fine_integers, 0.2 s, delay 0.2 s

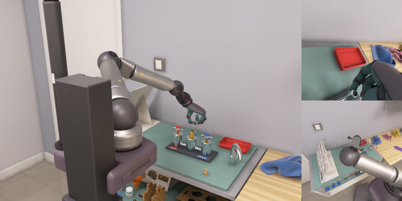R 605 -23 147, 0 0 -100, 64 -77 0, 3, tips 18 34 106, 18 58 109, 7 45 65, -10 42 58, -21 41 52. Base. Camera -608 -609 724, 77 56 -32, 58 -81 -1
60523,-2316,14681,29532,10673,2,260,1797,3363,10600,1842,5780,10854,658,4466,6450,-990,4151,5795,-2142,4091,5242,0,0,0

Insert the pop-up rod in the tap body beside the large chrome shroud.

60553,-2315,11779,29526,10681,0,0,1697,3563,10500,1933,5267,10596,659,4475,6452,-990,4251,5695,-2104,4095,5228,1,1,-1
